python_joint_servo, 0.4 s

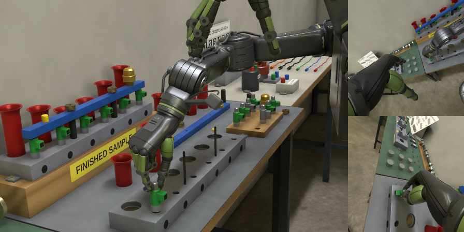R joints 85 -17 -89 64 64 -58 36, 455 277 104, 0 2 -100, 62 78 1, 1, tips 15 36 124, 16 59 125, 7 45 63, -10 44 56, -22 42 51. L joints 123 85 -58 118 104 -115 36, 282 383 396, 0 0 -100, -100 0 0, 96, tips 15 12 123, 21 -106 124, 4 -106 125, -13 -107 122, -28 -104 102. Torso joints 414. Base. Camera 197 1100 519, 24 -92 -30, -97 -24 -4
right.servo_j([1.486, -0.298, -1.546, 1.123, 1.120, -1.012, 0.630])
right.gripper.move(0.001)
right.move_thumb(0.015, 0.036, 0.124)
right.move_index(0.016, 0.059, 0.125)
right.move_middle(0.007, 0.045, 0.063)
right.move_ring(-0.010, 0.044, 0.056)
right.move_little(-0.022, 0.042, 0.051)
left.servo_j([2.143, 1.481, -1.008, 2.060, 1.809, -2.003, 0.628])
left.gripper.move(0.096)
left.move_thumb(0.015, 0.012, 0.123)
left.move_index(0.021, -0.106, 0.124)
left.move_middle(0.004, -0.106, 0.125)
left.move_ring(-0.013, -0.107, 0.122)
left.move_little(-0.028, -0.104, 0.102)
torso.move(0.414)
base.move(0.000, 0.000, 0.000)

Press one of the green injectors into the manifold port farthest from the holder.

right.servo_j([1.459, -0.302, -1.561, 1.107, 1.102, -0.991, 0.626])
right.gripper.move(0.000)
right.move_thumb(0.017, 0.050, 0.120)
right.move_index(0.019, 0.046, 0.121)
right.move_middle(0.006, 0.045, 0.063)
right.move_little(-0.021, 0.042, 0.051)
left.servo_j([2.140, 1.482, -1.010, 2.057, 1.806, -2.000, 0.624])
